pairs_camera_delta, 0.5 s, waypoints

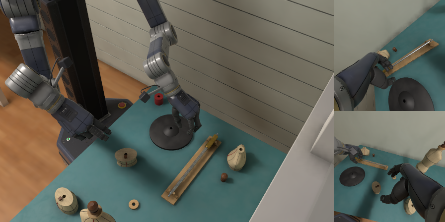R -205 44 953, 28 35 90, 74 52 -43, 70, tips 15 5 124, 23 89 126, 6 89 125, -10 40 66, -22 39 60. L 62 56 1105, 6 68 73, -80 -41 44, 26, tips 15 -26 124, 23 -67 126, 6 -67 125, -10 -40 66, -21 -39 60. Base. Camera 989, 1 -64 -77

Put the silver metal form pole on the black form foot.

R: position x=+0 y=+1 z=+0 grip=+1 thumb thumb_x=+0 thumb_y=+0 thumb_z=+0 index index_x=+0 index_y=+0 index_z=-1 middle middle_x=+0 middle_y=+0 middle_z=+0 ring ring_x=+0 ring_y=+0 ring_z=+0 little little_x=+0 little_y=+0 little_z=+0 | L: position x=+56 y=+66 z=-16 rotation rx=-0.1 ry=+0.2 rz=-0.2 grip=+1 thumb thumb_x=+0 thumb_y=+0 thumb_z=+0 index index_x=+0 index_y=+0 index_z=+0 middle middle_x=+1 middle_y=+0 middle_z=+0 ring ring_x=-1 ring_y=+0 ring_z=+0 little little_x=+0 little_y=+0 little_z=+0 | base forward=+0 left=+0 turn_left=+0.0
